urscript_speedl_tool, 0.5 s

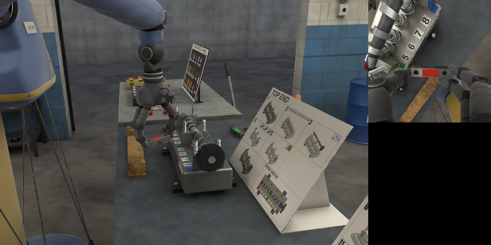R -94 370 982, 1 100 0, -78 1 -62, 74, tips 0 -53 177, 15 54 178, -15 33 177. Base. Camera 513, -1 31 95, 100 2 0

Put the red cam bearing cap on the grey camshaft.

speedl(in_tool([-0.157, -0.173, -0.067, -0.01, 0.00, 0.44]), a=5)
rq_move(154)
set_thumb([0.000, -0.013, 0.004])
set_index([0.000, 0.013, 0.002])
set_middle([0.000, 0.012, 0.003])
set_base([0.000, 0.000, 0.000])
